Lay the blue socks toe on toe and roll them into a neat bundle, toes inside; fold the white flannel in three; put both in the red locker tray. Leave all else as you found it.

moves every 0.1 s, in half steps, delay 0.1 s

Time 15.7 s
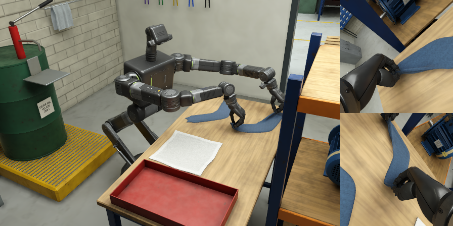C530 R574730607474596506594526477000t517546620i520559625m504556624r488554622l472556609e488680585 L640731637494600505419493558000t517453620i523441625m504444624r488446622l472444609e581692716

R467446521500496500500 L445448529481496475500t501481491m500506498r500501500l500501500
R463448524500494500500t502519491i500482493r500499500l500499500 L442450531481496475500i497517493e488492595
R463450524500494500500i500482493r500499500 L443450534483496476500r500501500l500501500e484490586
R471460519t502520490m500494497r500498500l500499500 L453462528487498482500t502481490i498518493m500506497r500501500
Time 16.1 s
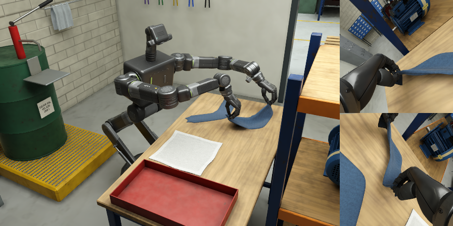C530 R568720612474597505595526481000t517546621i521559626m504556624r488553622l472555609e485675582 L630720643513599491418516555000t516452621i521440626m504445624r488447622l472445609e579691735

R482476509i498481493 L473478513494500490500
Rm501493497l500499500 L492496503499500497500
L499500497l500501500
Rt502520490
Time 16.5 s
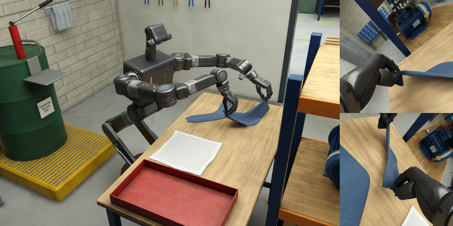C530 R566717613474596505595526481000t516546621i519559626m504555624r488552622l472554609e484673581 L627718645518598489419521554000t516453621i521441626m504445624r488448622l472446609e578690739

Ri501480492l501499500
hold
R497498501t502521489r500499500
Rm500493497
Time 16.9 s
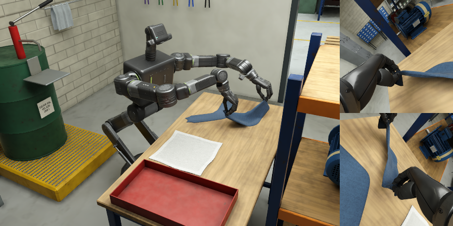C530 R566717613474597505595526481000t518547621i524559626m504555624r488551622l473553609e484673581 L627718645518598489419521554000t516453621i521441626m504445624r488448622l472446609e578690739

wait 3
Rl500499500
hold
B497499500
B487497500
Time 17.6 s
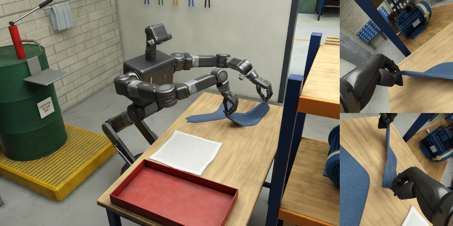C530 R566717613474596505595526481000t519547621i524559626m504553624r488551622l473552609e484673582 L627718645517598489419521554000t516453621i521441626m504445624r488448622l472446609e578690739

B472493500
B459490500
Lr500501500 B455488501
B461490501
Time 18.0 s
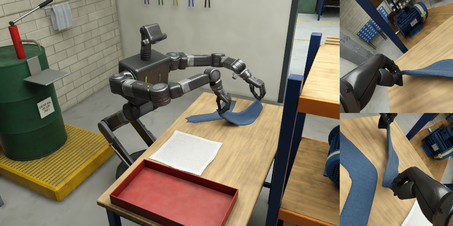C530 R552717622474597505595526481000t519547621i524559626m504553624r488551622l473552609e470673589 L613717653518598488419521554000t516453621i521441626m504445624r488448622l472446609e565690748

B475493500
hold
hold
hold
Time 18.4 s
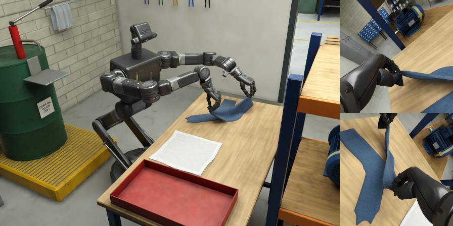C530 R546717624474597505595526481000t519547621i524559626m504553624r488551622l473552609e465673593 L607718656518598489419521554000t516453621i521441626m504445624r488449622l472446609e559691750

hold
hold
hold
hold
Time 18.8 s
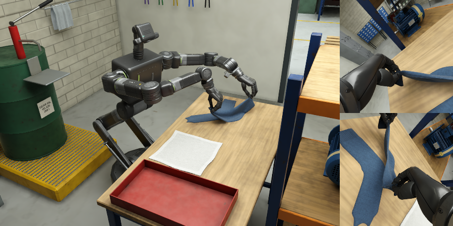C530 R547717624474597505595526481000t519547621i524559626m504553624r488551622l473552609e464673592 L607718656518598488419521554000t516453621i521441626m504445624r488449622l472446609e559690750

hold
hold
hold
hold
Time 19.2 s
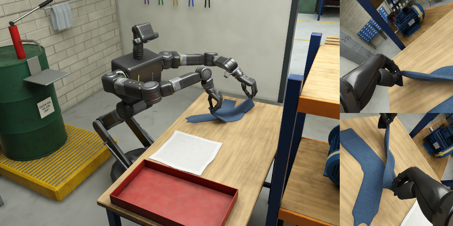C530 R547717624474596505595526481000t519547621i524559626m504553624r488551622l473552609e465673592 L608718656517598489419521554000t516453621i521441626m504445624r488449622l472446609e559690750

hold
hold
hold
R495498497500498500500 L494498504499498497500
R481498493500490500500 L470500516495490488500
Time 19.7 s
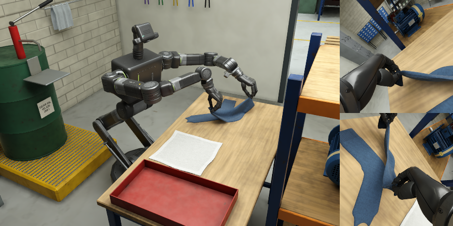C530 R547717624474596505595526482000t519547621i524559626m504553624r488551622l473552609e464673592 L607718656518598488418521554000t516453621i521441626m504445624r488449622l472446609e559690750

R468500488500480500500 L441502533490482479500
R455504491501476498500 L425506543486478475500
R452508498501478498500 L428512547486480475500
R453520510500484500500 L440524544488486479500
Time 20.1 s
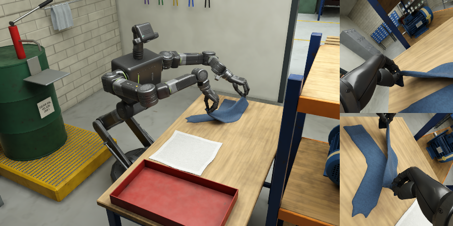C530 R539718623475597501597525496000t519547621i524559626m504553624r488551622l473552609e458675586 L595720664535592483417539540000t516453621i521441626m504445624r488449622l472446609e555692761

R455532522 L454534544492492485500
R454538533500496500500 L463540542496496489500
R455538536 L469538540497498492500
R458534535501500498500 L468536538502500501500
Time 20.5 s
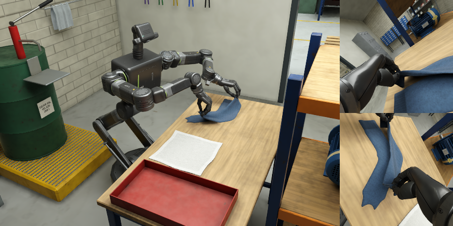C530 R530726628475597500597525500000t519547621i524559626m504553624r488551622l473552609e454679582 L588727672544588481419548534000t516453621i521441626m504445624r488449622l472446609e550693770

R461532530502500496500 L471534537505500512500
R464528527502500492500 L474530534510500521500
R469528522500500487500 L479524532511500528500
R480526517499500479500 L489518526513500531500
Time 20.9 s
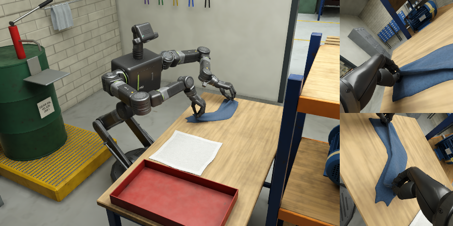C530 R523733634480598500598520500000t519547621i524559626m504553624r488551622l473552609e451683580 L582734680533593486414536537000t516453621i521441626m504445624r488449622l472446609e547689775

R489522513501500471500 L499512520516500535500
R495520511501500467500 L506510514515500537500
R496518509500500469500t500520490 L508508511514500534500
R495510506499500479500t499514494i496485494m500497499r500501500l500502500 L503504508509500522500t502487495i499514495m501504499r500498500l500499500
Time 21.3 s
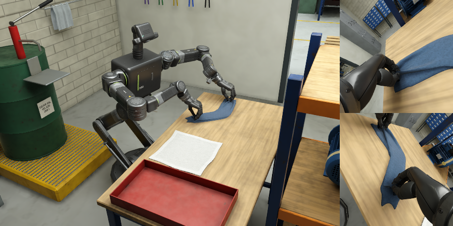C530 R523737637501600500600499500000t519547621i524559626m504553624r488551622l473552609e445689577 L583738684509600496408510539000t516453621i521441626m504445624r488449622l472446609e548688775

R492502503500500491500t497499500i497493497m500502500r500505500l500505500 L496500504t500502501i499506498m501499500r500494500l500495500
R491500500t497488503i498500499m500506501r500507500l500509500 L491500504501500503500t499512503i499500499m500496501r500492500l500494500
R492500498t497487503i499498499m500505501r500507500l500506500 L490500502t499514504l500494500
R492500498t498484502i500504499m500508501r500508500l500507500 L492498503t499516503i500496500m500494501r500494500l500493500
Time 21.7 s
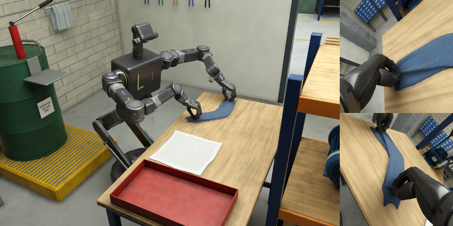C530 R522738637505600500600495500007t515536624i521559625m504558625r488558622l473560609e444690576 L581738685504600498408505539007t515464624i521441625m504441625r488441622l472440609e548688774

R491500500t499493501i500503500m500505501r500504500l500504500 L492498503t500508501r500497500l501496500
R491500500501500503500t500494501i500507500m501509501r500506500l500507500 L492498503t500509500i500493500m500493500r500495500l501494500
R491498500t500498500r500503500l500504500 L492500503t500505500i500496500r500498500l500498500
R491498500t500493500i500508499m501510500r500506500l500506500 L492500503t500509500i500492500m500492500r500495500l500495500
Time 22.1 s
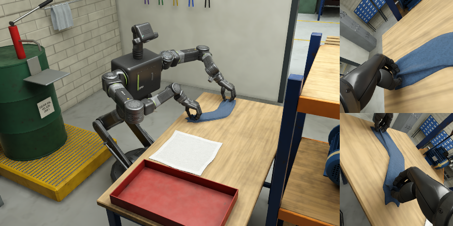C530 R521738637504600500600496500020t515530624i521565625m504566625r488564622l473567609e443690576 L580738685504600498408505539020t515471624i521436625m504435625r488436622l473434609e547688775

R491498500t500495500i500505500m500506500r500502500l500502500 L493498501502500501500m500496501
R491500500t500493500i500508500m500509500r500506500l500506500 L493498501t500511500i500491501m500495501r500494500l500494500
R491500500t500496500 L493498501t500510500i500492501m500495500r500495500l500495500
R491498500t500495500i500508500m500508500r500506500l500506500 L492498503t500504500i500492500m500494499r500495500l500495500
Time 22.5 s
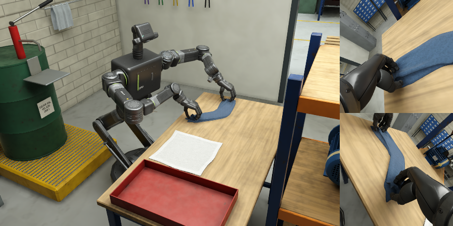C530 R519738637504600500600496500035t515524624i521573625m505574625r488570622l473572609e442690575 L579738686504600499408504539038t515481624i521427625m504429626r488430622l473428609e547688775

R491498500t501495500m499506500r500505500l500504500 L492498503i501493499m500494499r500496500l500495500
R492498498t501493500i500507500m499507500r500505500l500505500 L492498503i501494500m500496500r500496500l500496500
R494498499499500502500t500496500i500503500m499504500 L493498501m500500501
R494498499i500498500m500502500
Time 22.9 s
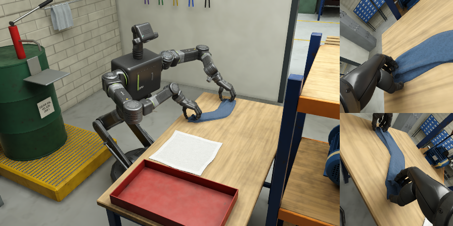C530 R518738637504600500600496500049t515517624i521581625m504582625r488576622l472578609e441690575 L578738686504600499408504539045t515481624i522420625m504423625r488425622l473423609e547687776

R497494501i500496500m500499500 L497494501499500502500i499500500m500502500
R497470501m500498500 L497470501501500503500i499502500m500502500
R498442499501500503500i500497500m500497500 L498440499503500504500i500503500
R498424499500500504500i500499500m500496500 L498424499503500504500i500504500
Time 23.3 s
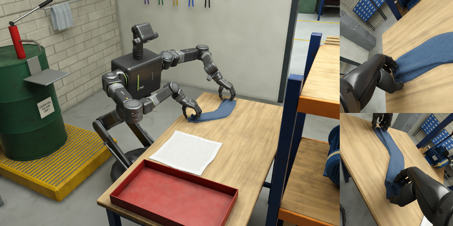C530 R518733637503600500600497500047t515517624i521577625m504580625r488576622l472579609e442687575 L578732686502600499408502539043t515481624i521422625m504425626r488425622l473423609e547686776

R498428499500500504500 L498428499502500505500
R499454502 L498454499i500502500
hold
R497498501 L497496501i500501500
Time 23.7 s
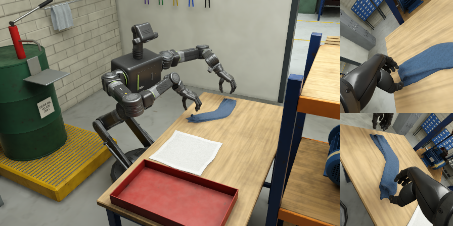C530 R518723637500600500600500500045t515517624i521576625m504577625r488576622l472579609e443680575 L578723686500600500408500539041t515481624i521425625m504426626r488425622l473423609e548685774

hold
hold
hold
R466488465500510500500 L470498474499492497500m500499500l500499500e518504473
R434478431500522500500 L443500449500482496500i500499500
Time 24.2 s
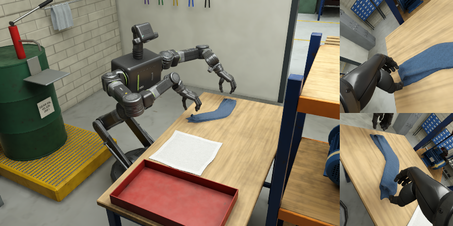C530 R516722635500600500600500498045t515517624i521576625m504577625r488576622l472579609e441680574 L576723685500600500407500537041t515481624i521425625m504425626r488425622l473423609e549686773

R414470412500528500500 L424498433501478494500
R415472415500526500500 L426498434501478494500
R417472416499526502500 L428498437500478496500e540526384
R419472417499526502500 L430500438500478496500e536504379
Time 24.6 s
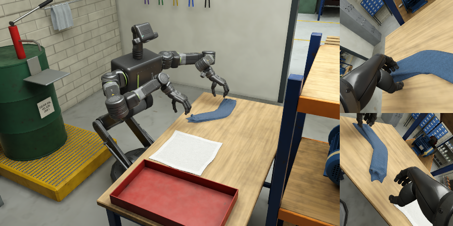C530 R499717617500600500598500478045t515517624i521576625m504577625r488576622l472579609e419677566 L562723671504600500403504522042t515481624i521424625m504425626r488425622l473422609e558692751

R419470417500526500500 L428500437500480496500e529472374
R417472416500526500500 L427498437500480496500e521432372
R419472417500526500500 L428496437500478496500e509404370
R418472419499526502500 L430498438500478496500e491402366
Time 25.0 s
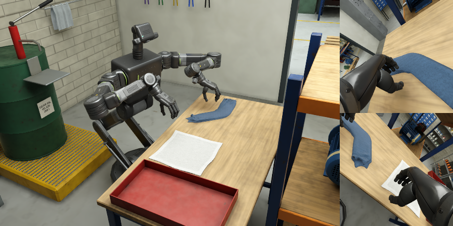C530 R482711600501600500592499460045t515517624i521576625m504577625r488576622l472579609e394676566 L547723658508600500401508508042t515481624i521424625m504425626r488425622l473422609e563680725

R418474419499526502500 L431500441500478496500e475414367
R419472417500526500500 L430500438500478496500e462424369
R419472420500526500500 L430500438500478496500e449434374
R419472420499526502500 L428500437497478496500e436438381
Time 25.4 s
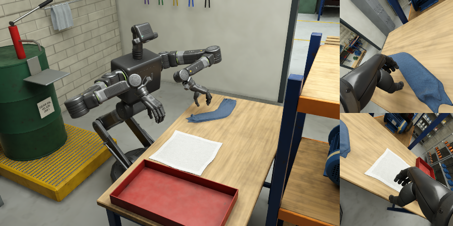C530 R465706583501600500583500444045t515517624i521576625m504577625r488576622l472579609e371676572 L533724646511599502401511492042t515481624i521424625m504425626r488425622l473422609e555664698

R419472420499526502500 L429498440497478496500e423436390
R427472423500524500500 L436498445499480497500e418436405
R452482454500516500500 L459498466499488497500e444460443
R483492485 Le479486480
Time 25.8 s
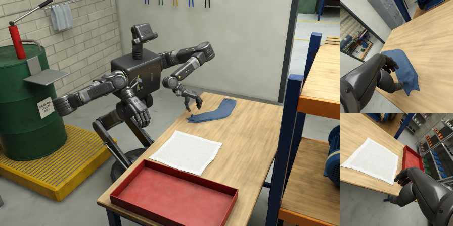C530 R449702568501600501573500431045t515517624i521576625m504577625r488576622l472579609e357677580 L520724634514599503404515478042t515481624i521424625m504425626r488425622l473422609e540652679

hold
hold
hold
L497498501500500500500
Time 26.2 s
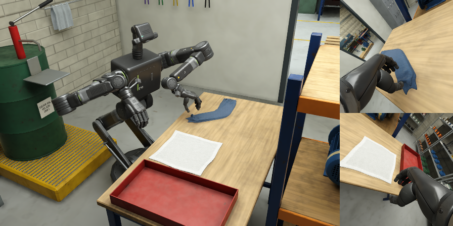C530 R450702568500600500573500431045t515517624i521576625m504577625r488576622l472579609e357677580 L521724635514599503403514478042t515481624i521424625m504425626r488425622l473422609e540652679

hold
R500498504
hold
hold
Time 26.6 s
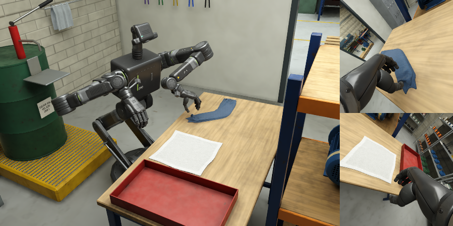C530 R450702568500600500573500431045t515517624i521576625m504577625r488576622l472579609e357677580 L520724634514599503403514478042t515481624i521424625m504425626r488425622l473422609e540652679

hold
L499522502e489494490
L501546503e485504481
L501554503e490518479
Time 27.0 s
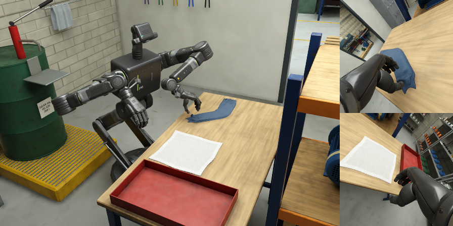C530 R450702568500600500573500431045t515517624i521576625m504577625r488576622l472579609e357677580 L520728634514599503403514478042t515481624i521424625m504425626r488425622l473422609e539652677

L501550503e496526482
L501540503
L501528503t500498500i500502500m500503500r500502500l500502500
R500498504 L503518504t500497500m500502500l500503500
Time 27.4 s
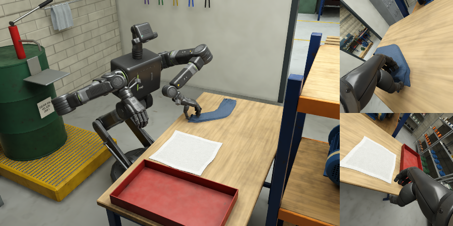C530 R450702568500600500573500431045t515517624i521576625m504577625r488576622l472579609e357677580 L520738634514599503403514478041t515481624i521425625m504425626r488425622l473422609e538657675

L505504503t501488498i500506499m500503499r500505500l500506500
L507504504t502477495i500511498m500506498r500505500l500505500
L509502504t503471491i499515497m500509498r500505500l500504500
L507498504t502477492i499513497m500509498r500505500l500504500
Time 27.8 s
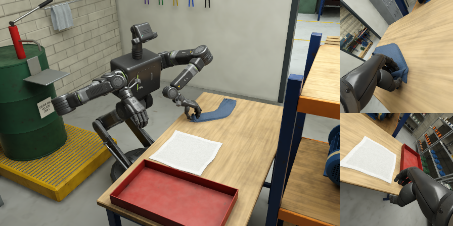C530 R450702568500600500573500431045t515517624i521576625m504577625r488576622l472579609e357677580 L522738635513599503403514478010t517459620i521436623m504432624r488431622l472429609e539657675

L504496504t501487495i500510497m500508498r500505500l500506500
L504496504t501493498i500509498m500506499r500506500l500506500
L507496504t500496499i500507498m500503500r500505500l500505500
L509496504498500508500t500494498i500509498m500503500r500504500l500504500
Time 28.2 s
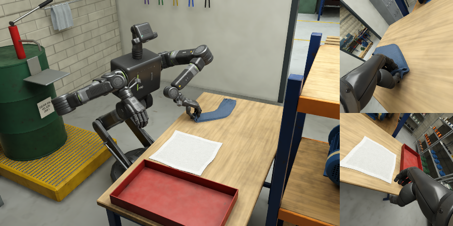C530 R450702568500600500573500431045t515517624i521576625m504577625r488576622l472579609e357677580 L523738635514599503403514478000t517454619i521439624m504440623r488438622l472435609e540657676

L509496504496500516500t501490496i500511497m500504499r500503500l500504500
L511496505494500521500t501488495i499513496m500505499r500503500
L511496505494500521500t501487494i499513496l500502500
L509496504496500522500t501486494i499514495m501505499r500502500l500502500
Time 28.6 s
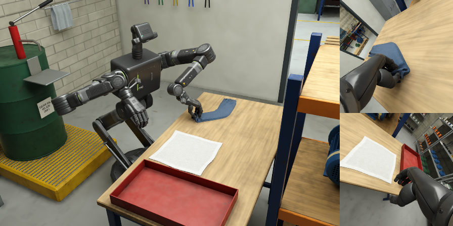C530 R450702568500600500573500431045t515517624i521576625m504577625r488576622l472579609e357677580 L524738635501600500402501478000t517454619i521439624m504442623r488441622l472439609e545657683

L509498504496500522500t501485493i500515495r500502500l500502500
L512498504494500521500r500502500l500502500
L511500505495500520500t501484493m500505498r500502500
Li499516494m500506498l500501500
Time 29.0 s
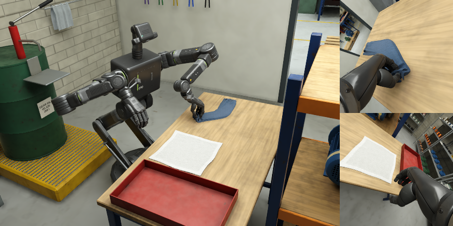C530 R450702568500600500573500431045t515517624i521576625m504577625r488576622l472579609e357677580 L526738636485599497404485478000t518454620i522439625m504443623r488444622l472442609e551659692

L503496504r500501500l500501500
L505476503500500500500t501483492m500506498r500501500l500502500
L511456505i498517494r500501500
L514442507r500501500e500468522
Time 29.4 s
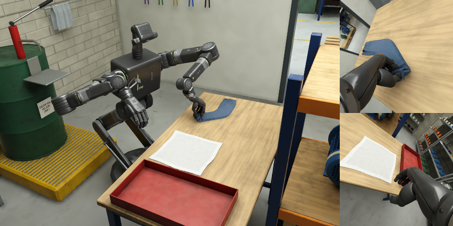C530 R450702568500600500573500431045t515517624i521576625m504577625r488576622l472579609e357677580 L527733636484599496404483478000t518453620i521439625m504444624r488445622l472444609e552657694

L512446508t501483491i499518494r500501500e499468520
L509464504m501506498r500502500l500501500
Lt501482491i500518493
Li499518493
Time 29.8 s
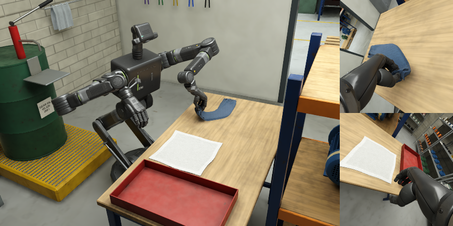C530 R450702568500600500573500431045t515517624i521576625m504577625r488576622l472579609e357677580 L529726636484599496404483478000t518454621i522439626m504445624r488447622l472444609e552653697

L499498502i498519493l501501500
Lt501481490m500506497
hold
Lr500501500
L502500505
Lt501480490l500501500
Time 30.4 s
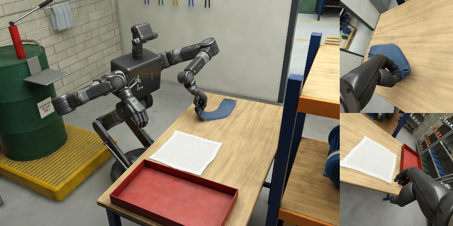C530 R450702568500600500573500431045t515517624i521576625m504577625r488576622l472579609e357677580 L529726637484599496404483478000t517454621i521439626m504445624r488448622l473445609e552653697

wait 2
Lm500506497
L503496504498500504500
L515492505495500520500
L530490511490500538500
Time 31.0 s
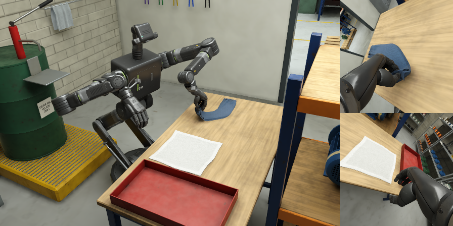C530 R450702568500600500573500431045t515517624i521576625m504577625r488576622l472579609e357677580 L529726637481598496404481479000t517454621i521439626m503445624r488448622l473446609e553654701

L540496513488500546500
L542504514489500544500
L540518513492500534500
L537528512494500526500
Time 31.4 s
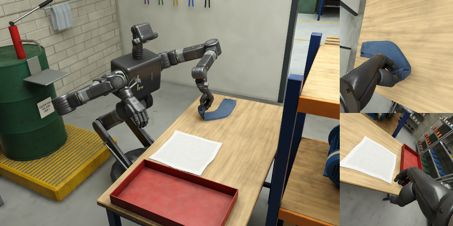C530 R450702568500600500573500431045t515517624i521576625m504577625r488576622l472579609e357677580 L536726639453588489415452481000t517454621i521439626m503446624r488448622l473446609e560662715

L532536512495500520500
L530534511496500513500m501506498
L522520509498500508500t500490495i500512495m501500499r500495500l499495500
L513502506t499509502i500499499m501490501r499487500l499489501
